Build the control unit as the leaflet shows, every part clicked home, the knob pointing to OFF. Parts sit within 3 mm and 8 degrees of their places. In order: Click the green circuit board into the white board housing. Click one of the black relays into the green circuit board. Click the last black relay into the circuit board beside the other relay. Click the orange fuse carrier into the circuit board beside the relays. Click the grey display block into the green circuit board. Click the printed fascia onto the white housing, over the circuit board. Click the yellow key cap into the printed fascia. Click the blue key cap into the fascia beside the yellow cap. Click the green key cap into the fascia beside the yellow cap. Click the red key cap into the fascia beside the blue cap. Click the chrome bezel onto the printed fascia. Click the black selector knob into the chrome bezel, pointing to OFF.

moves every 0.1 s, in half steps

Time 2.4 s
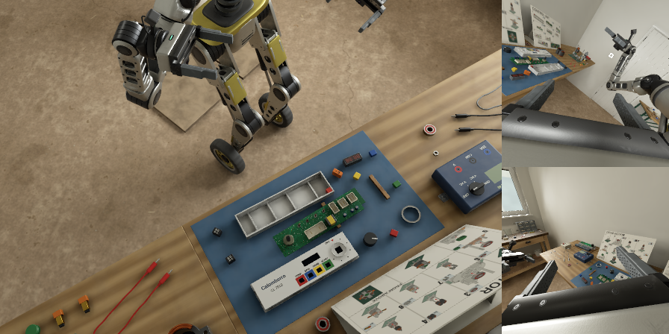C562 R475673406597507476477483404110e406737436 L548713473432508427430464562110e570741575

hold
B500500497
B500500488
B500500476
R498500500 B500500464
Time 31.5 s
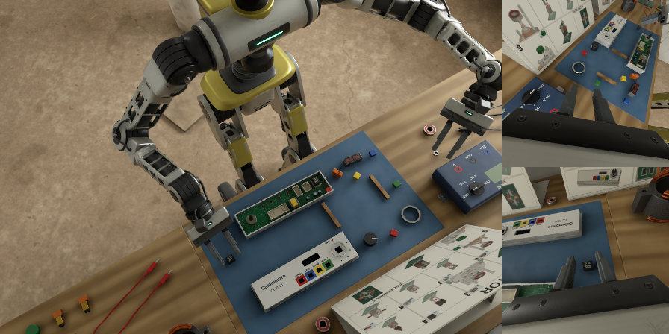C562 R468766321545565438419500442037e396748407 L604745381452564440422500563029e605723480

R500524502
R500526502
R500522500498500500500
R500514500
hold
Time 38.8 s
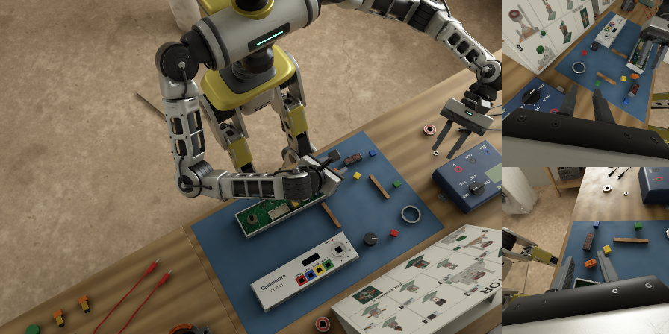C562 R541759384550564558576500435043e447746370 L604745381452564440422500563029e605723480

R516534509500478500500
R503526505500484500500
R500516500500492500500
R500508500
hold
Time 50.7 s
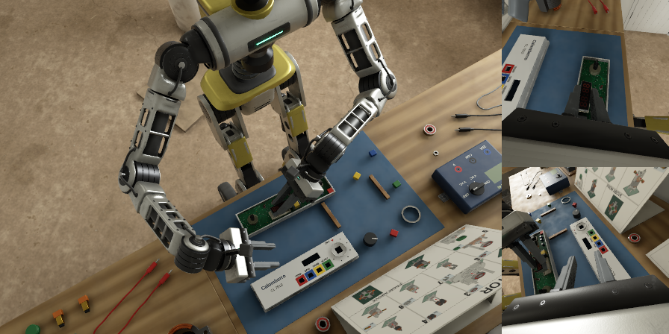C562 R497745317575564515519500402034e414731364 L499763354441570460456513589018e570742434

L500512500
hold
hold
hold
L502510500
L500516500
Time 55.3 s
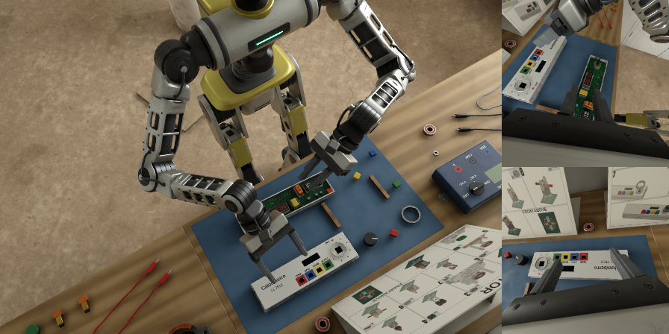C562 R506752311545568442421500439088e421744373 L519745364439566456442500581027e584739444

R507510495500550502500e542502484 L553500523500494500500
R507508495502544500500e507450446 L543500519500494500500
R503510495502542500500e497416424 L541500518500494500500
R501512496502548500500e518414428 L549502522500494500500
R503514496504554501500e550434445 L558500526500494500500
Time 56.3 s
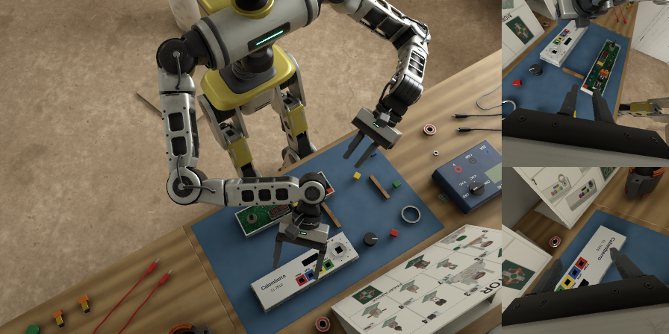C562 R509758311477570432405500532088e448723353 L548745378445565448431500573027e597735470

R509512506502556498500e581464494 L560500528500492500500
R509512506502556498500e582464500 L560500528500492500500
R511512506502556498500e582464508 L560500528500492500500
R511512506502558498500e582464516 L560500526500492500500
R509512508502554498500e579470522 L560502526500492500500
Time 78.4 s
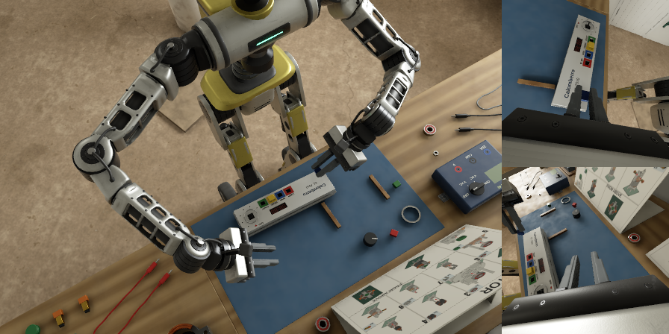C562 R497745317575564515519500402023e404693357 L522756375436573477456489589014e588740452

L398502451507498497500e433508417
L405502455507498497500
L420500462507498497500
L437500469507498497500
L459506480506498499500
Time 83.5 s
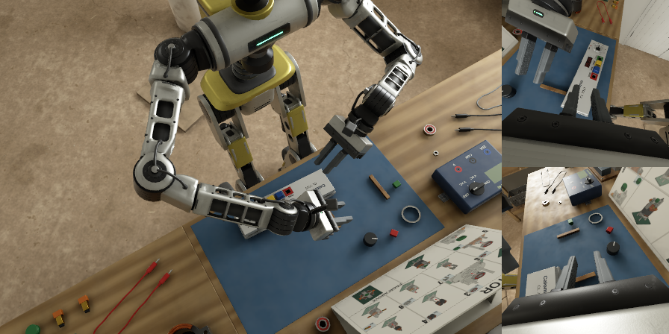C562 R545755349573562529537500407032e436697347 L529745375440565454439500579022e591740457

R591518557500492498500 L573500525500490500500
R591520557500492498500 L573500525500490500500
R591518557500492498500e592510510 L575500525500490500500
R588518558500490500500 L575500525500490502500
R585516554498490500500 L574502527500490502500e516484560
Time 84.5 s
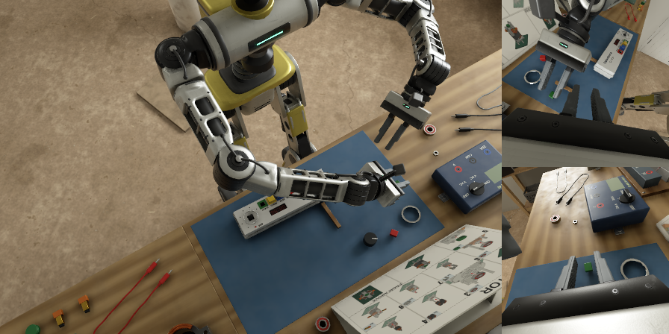C562 R582764374568560542552500415032e477707356 L570745389449564443425500566022e601729489

R502514500500498500500 L565500521500492500500
R498506500 L555500519500494500500
R498502500 L532500513
hold
hold
hold
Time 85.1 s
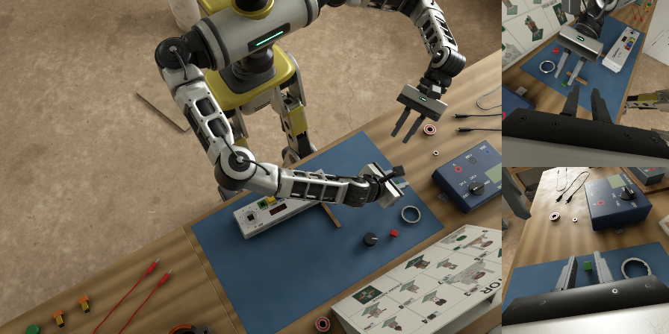C562 R582766374568560542552500415032e477709357 L579745393451564441422500563022e602725496

hold
R500512500498498500500
R500522502498496500500
R501526504500496500500
R502522500
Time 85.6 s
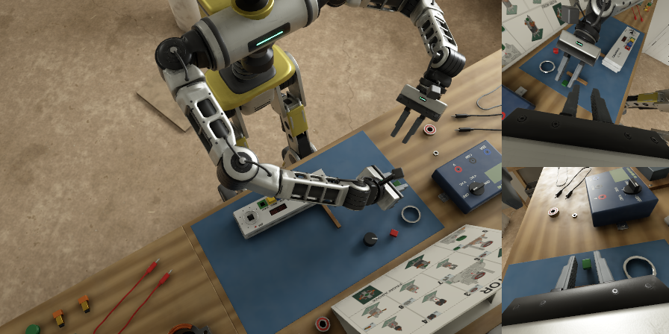C562 R582770375567560543554500416032e478712358 L579745393451564441422500563022e602725496

R500512500
hold
hold
R500500500500500500468
hold
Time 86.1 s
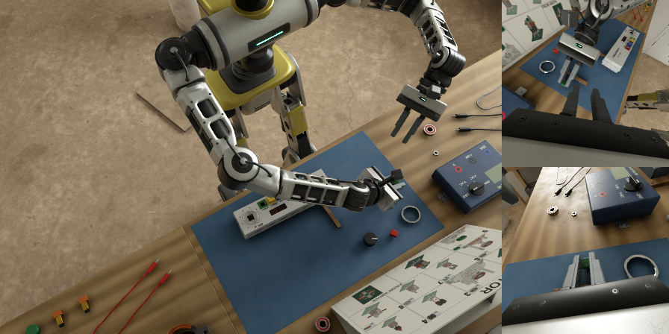C562 R582771374567560543554500416015e478713359 L579745393451564441422500563022e602725496

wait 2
R500498500
R500482500
R496460499498500500500
R484440497494502501500
R467428493494502501500
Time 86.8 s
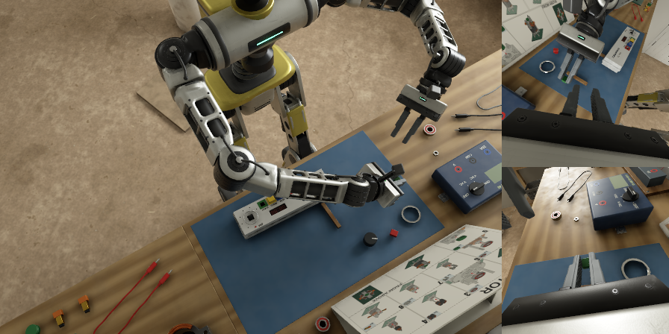C562 R581763374567561541554498416014e476707356 L579745393451564441422500563022e602725496

R437436489496502501500
R409456486495502503500
R395476485493502503500
R391492486494502501500e402458480 Le500500500
R389500486496502501500
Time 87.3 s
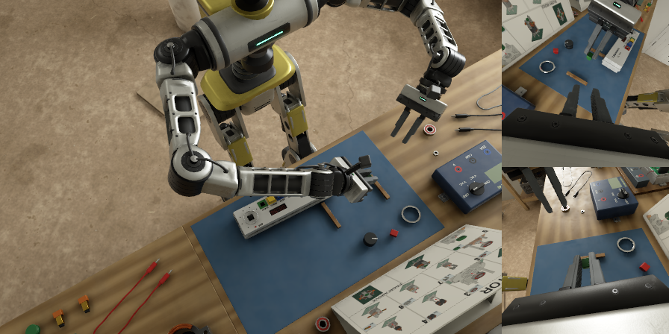C562 R558753370568564536551493414014e453691347 L579745393451564441422500563022e602725496

R387502484495502503500
R387502484493502503500
R389502484493502503500
R389502484493500503500
R389504484493500503500
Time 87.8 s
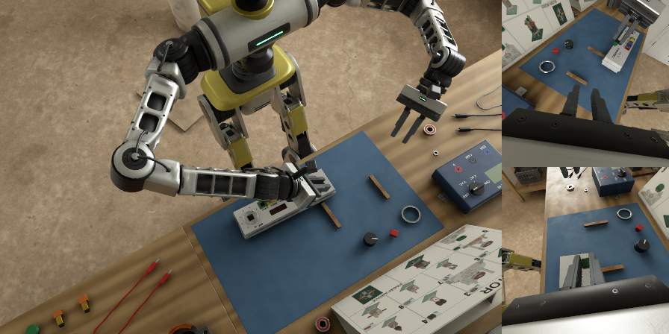C562 R527753365567567530549489414014e424686349 L579745393451564441422500563022e602725496

R387504482493502503500
R389504482495502503500e394506550
R393506485495502503500e401508558
R403508487493502503500
R421514488493500503500
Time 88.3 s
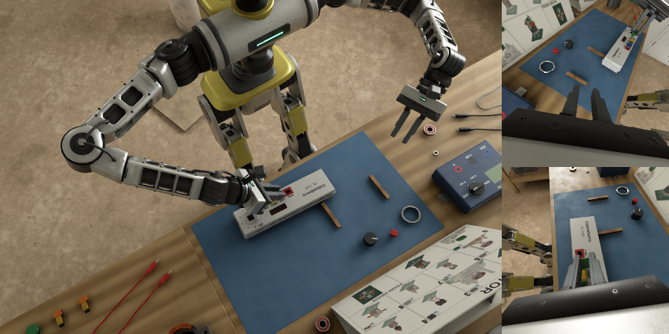C562 R499753361567570525547485413014e396689362 L579745393451564441422500563022e602725496

R441520488493502503500
R467524491495502503500
R486524497
R498518498498500502500
R500508498
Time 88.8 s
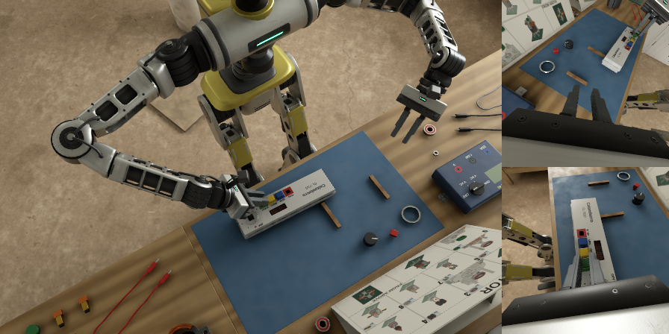C562 R491759359566572521547483413014e391691367 L579745393451564441422500563022e602725496

R500502500
hold
hold
R500510502
R501516504
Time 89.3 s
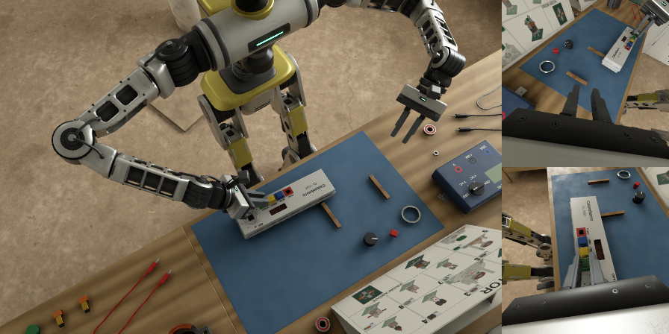C562 R491760360566572521547482413014e391691367 L579745393451564441422500563022e602725496

R503512507
R502504509502500500500
R501502506515498497500
R500502502528496493500
R500502498529504489500
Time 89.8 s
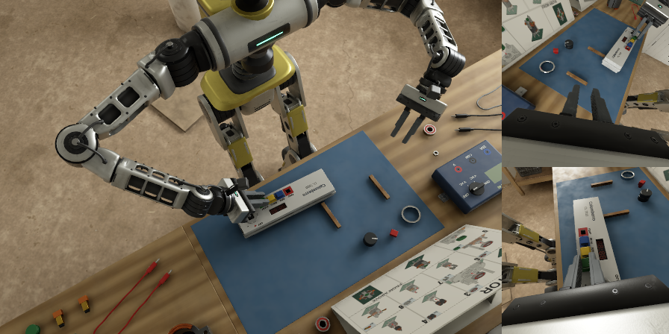C562 R491761360568566531547492412014e392692366 L579745393451564441422500563022e602725496

R500502498525512489500
R500504498516506493500
R500508498508496500500
R500508498
hold
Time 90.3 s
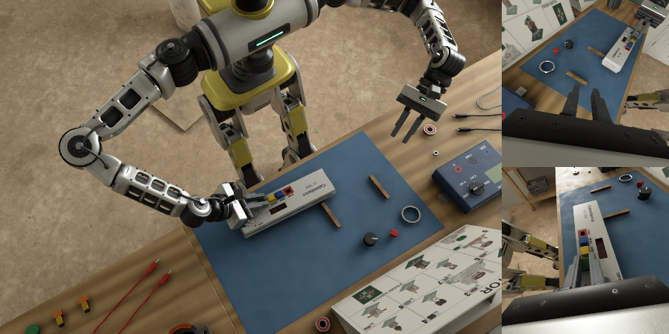C562 R491762360571560536545500411014e393694365 L579745393451564441422500563022e602725496

hold
R500516500
R500524500
R500524500
L503502496
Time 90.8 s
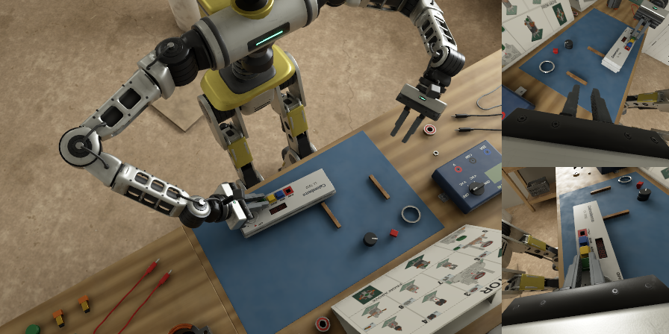C562 R491762360572559536545499411014e393695365 L579745393452564441422500563022e602725496

R500514500
R502506500
R502504500
hold
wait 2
R500500500500500500500
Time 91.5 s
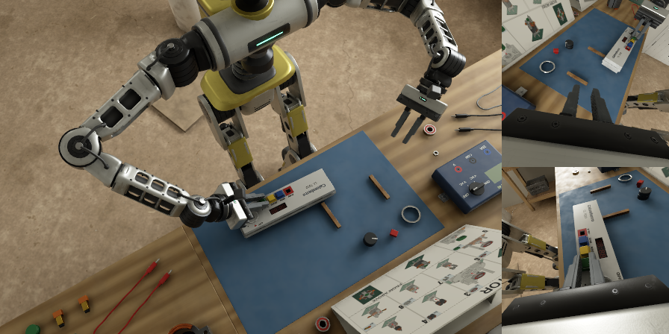C562 R491762360571560536545500411014e393695365 L579745393451564441422500563022e602725496

hold
hold
hold
R500500500500500500510 L500500500500500500509
R500500500500500500508
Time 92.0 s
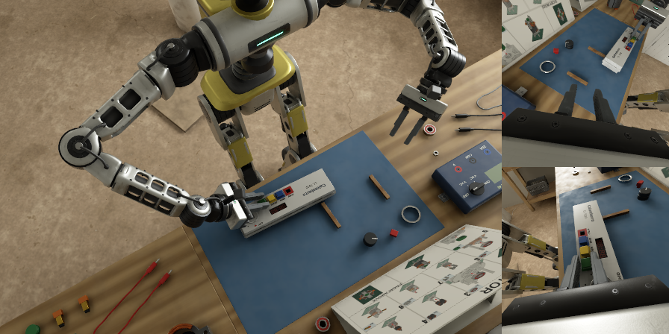C562 R491762360572560536545500411024e393695365 L579745393451564441422500563031e602725496

hold
hold
L500502500500498500500
R500492500 L499506485500486500500
R502482500500500502500 L497510465500472498500
R502476498500502502500 L495516444502458498500
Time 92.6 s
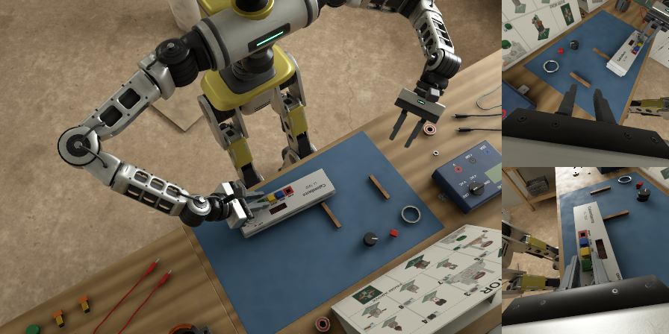C562 R491760360571561536545500411022e393694365 L579746389458565436416500555031e602726495

R500474498500504500500 L495522432502448498500
R500474498500506500500 L495522425502442498500
R501472496500508502500 L495520425502440498500e468560426
R501474494500510502500 L496522428502440498500e454566415
R503474495500510502500 L498522430502442500500
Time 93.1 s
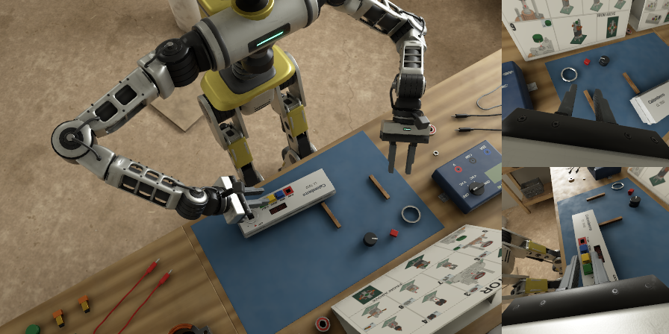C562 R491753359572562531539500408022e389693368 L578752370495567426400500506031e595740477

R504474493500508500500 L498522430502442500500
R504474489500508500500 L495524432504440501500e440532400
R504480489500508502500 L491520441504448501500e488480408
R506486489500506502500 L493516452502458500500e533430419
R506488489500506500500 L502516462502460498500e536418424
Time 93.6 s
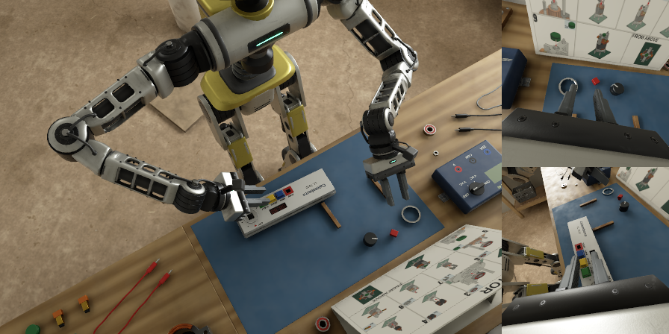C562 R492747356574563525532500405022e388692369 L576757353530569434409500459031e589739452

R507488485500506500500 L501518455502456500500e503430413
R508488479500508502500 L495520446502450502500e467446400
R511492476500508502500 L493520444502444502500e439460396
R513498474500508500500 L494520448502442502500e426462402
R513500474500510500500 L495518466502448502500e432464423
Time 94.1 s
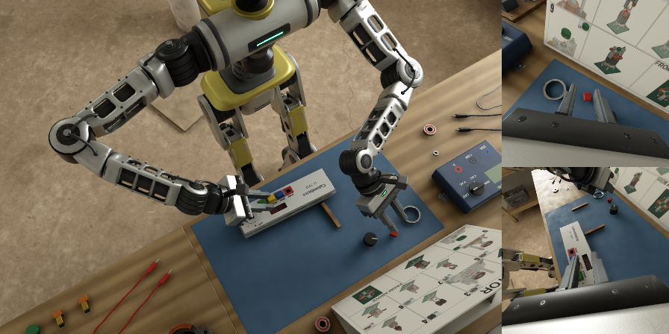C562 R495745351575563520526500403022e390691368 L576763339556570456438500422031e580725426

R511500474500510502500 L498518489502460502500e451474451
R511500474498508502500 L502518502502474502500e473484474
R513500474498506502500 L502512502e492490490
R510500482 Le500494498
L500502500
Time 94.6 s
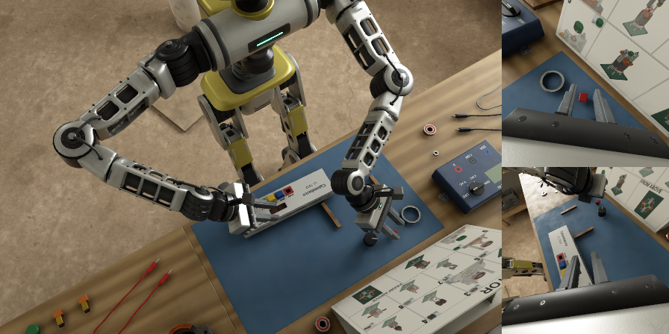C562 R498745344575564515519500402022e394689364 L575766338563571469456500410031e573720419

hold
R500500500
hold
L500508500
L500518500e498500500
L498522500e498498498
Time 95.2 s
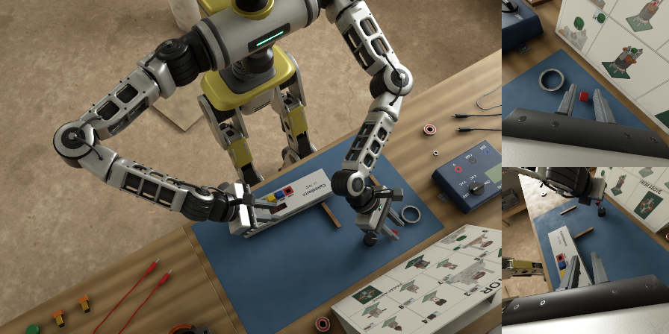C562 R498745344575564514519500402022e394689364 L576769338563571469456500410031e573721419

L498520498e498498500
L500516500e498498498
hold
hold
L500498500498500500500
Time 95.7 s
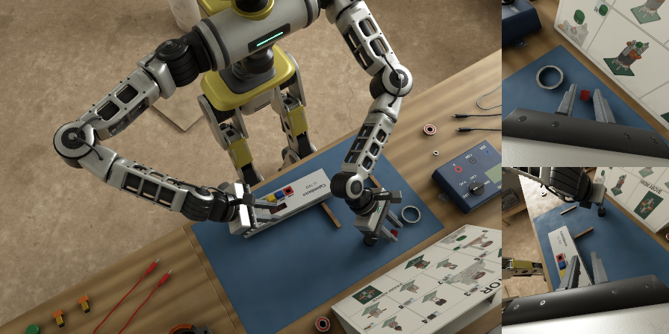C562 R498745344575564515519500402022e394690364 L575771338563571469455500410031e573720418

hold
L500500500500500500469
hold
hold
hold
hold
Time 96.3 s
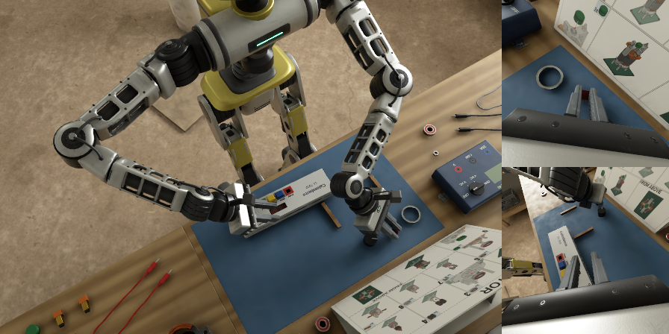C562 R498745344575564514519500402022e394690364 L575771338563571468455500410014e573720419

L498488498500506500500
L498470498502516500500e528470504
L490454500504530501500e545448507
L476446505506542499500e554442517
L459452512506550501500e552456525
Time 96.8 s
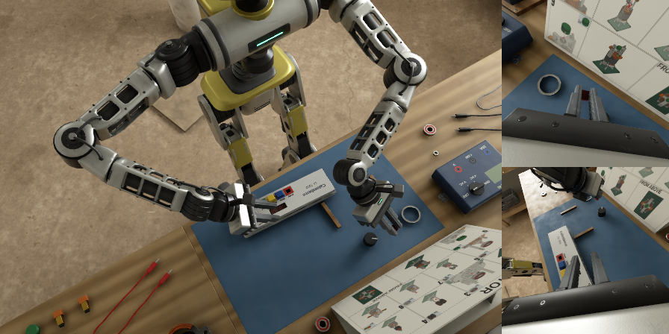C562 R498745344575564515519500402022e394689364 L573762338556571458438502422014e581711421

L447464518506554501500e545470527
L438478522506554499500e536482525
L434486525507554497500e528484522
L432494525507554497500
L431498527506554499500
